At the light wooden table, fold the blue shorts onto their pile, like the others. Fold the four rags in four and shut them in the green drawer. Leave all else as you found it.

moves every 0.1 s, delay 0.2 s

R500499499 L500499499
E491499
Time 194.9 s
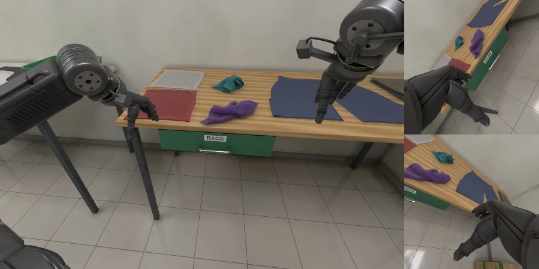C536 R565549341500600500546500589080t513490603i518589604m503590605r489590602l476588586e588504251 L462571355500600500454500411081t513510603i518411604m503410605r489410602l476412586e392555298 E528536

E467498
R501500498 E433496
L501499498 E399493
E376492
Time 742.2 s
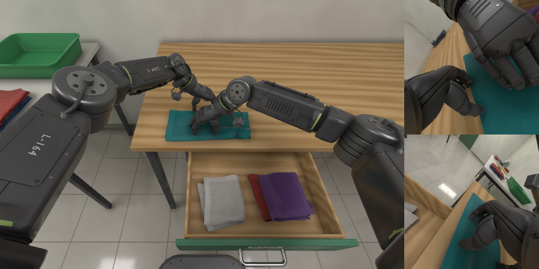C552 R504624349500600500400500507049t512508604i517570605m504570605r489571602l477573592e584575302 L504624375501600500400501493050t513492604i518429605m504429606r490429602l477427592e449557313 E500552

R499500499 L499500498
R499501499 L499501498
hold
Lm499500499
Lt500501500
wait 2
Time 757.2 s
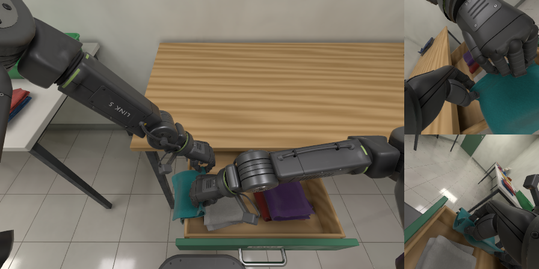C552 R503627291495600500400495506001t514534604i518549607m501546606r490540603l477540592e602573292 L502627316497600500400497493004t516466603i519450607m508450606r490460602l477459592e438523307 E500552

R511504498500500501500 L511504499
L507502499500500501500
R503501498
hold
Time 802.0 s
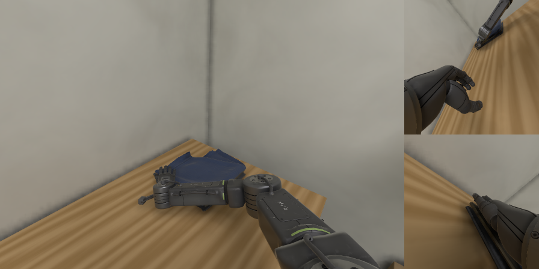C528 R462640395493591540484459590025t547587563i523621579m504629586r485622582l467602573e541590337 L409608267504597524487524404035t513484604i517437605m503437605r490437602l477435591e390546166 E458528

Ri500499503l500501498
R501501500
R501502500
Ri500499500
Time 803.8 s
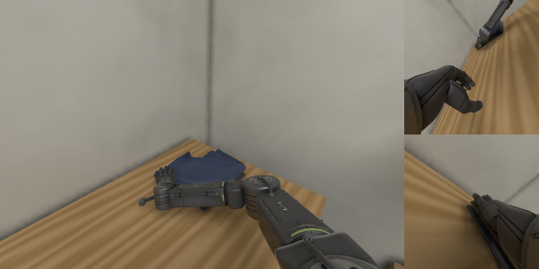C528 R462641396493591541484459590025t547587563i523621579m504630585r485623580l467604571e540591337 L409608267504597524487524404035t513484604i517437605m503437605r490437602l477435591e390546166 E458528

R501503499r500497504
R501504499i500499502
Rm499498502r501496505
hold
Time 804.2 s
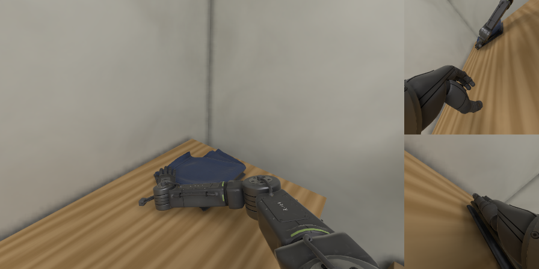C528 R462641396493591541484459590025t547587563i523620581m504630584r485623580l467604571e540591337 L409608267504597524487524404035t513484604i517437605m503437605r490437602l477435591e390546166 E458528

Ri500500501
Rm500497503l500499501
Rr501495506
Ri499500500
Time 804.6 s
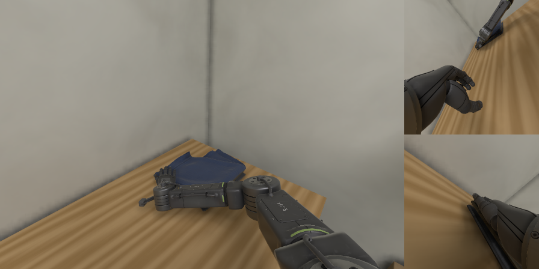C528 R462641396493591541484458589025t547587563i523621581m504630584r485623580l467604571e540591337 L409608267504597524487524404035t513484604i517437605m503437605r490437602l477435591e390546166 E458528

Ri500501499m500497504r501494506
R500498500
R500492501
R499485501
R499479500
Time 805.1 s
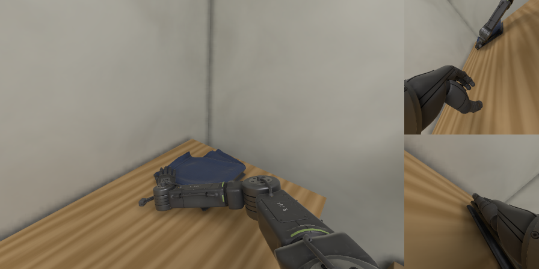C528 R462640396494591541484458590025t547587563i523622580m504628587r485621583l466603572e540591337 L409608267504597524487524404035t513484604i517437605m503437605r490437602l477435591e390546166 E458528

R501472500m500501499e504487505
R504467500m500502498r500503498e507484506
R507466501r499504496e509482506
R510468501m500501498e512485504
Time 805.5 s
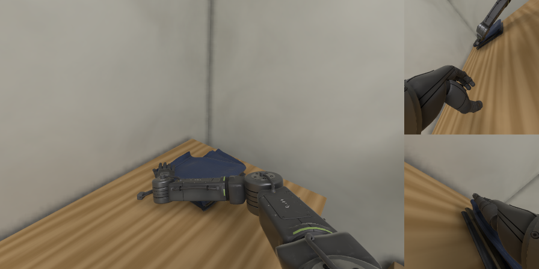C528 R462632396493591540484459590025t547587563i523622580m504628587r486618586l467603572e542587338 L409608267504597524487524404035t513484604i517437605m503437605r490437602l477435591e390546165 E458528

R514475503
R517484505r500499500
R521492508r500503496
R525496510
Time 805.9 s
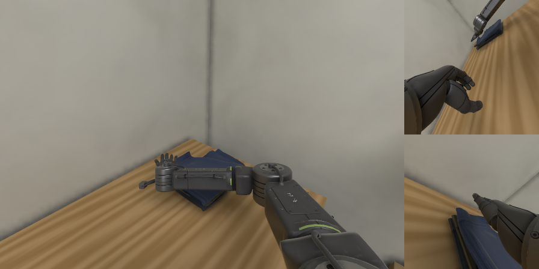C528 R466623397493591540484459590025t547587563i523622580m504628585r485618586l467603572e547582339 L409608267504597524487524404035t513484604i517437605m503437605r490437602l477435591e390546166 E458528

R528497513
R530498514
R531498515
R531499516r500499500
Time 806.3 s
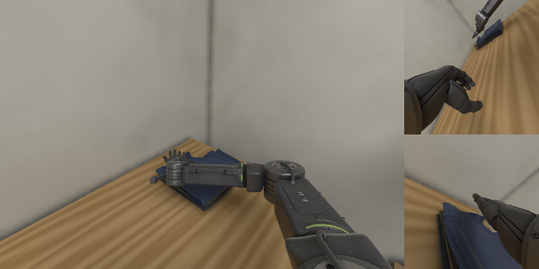C528 R475622401493591540484460590025t547587563i523622580m504629585r486619585l467603572e554580339 L409608267504597524487524404035t513484604i517437605m503437605r490437602l477435591e390546165 E458528

R529499515r500502497
R527499514
R519499509
hold
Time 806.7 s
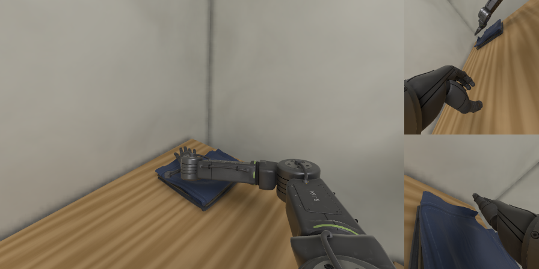C528 R485621407493591540484460590025t547587563i523622580m504629585r486618586l467603572e561578337 L409608267504597524487524404035t513484604i517437605m503437605r490437602l477435591e390546165 E458528

hold
R501499499
hold
hold
R502500499499500500500
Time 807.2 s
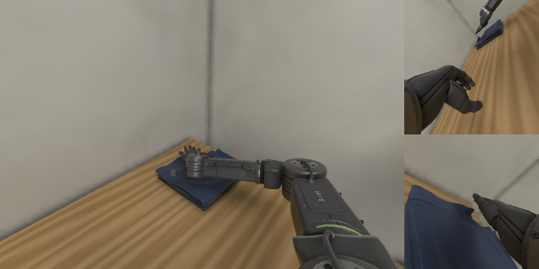C528 R488621408493591540484460590025t547587563i523622580m504629585r486619585l467603572e563578337 L409608267504597524487524404035t513484604i517437605m503437605r490437602l477435591e390546166 E458528

R504501499498500500500
R507502500496500500500
R508503500495500500500
R507505500494500499500
R506507500494500499500
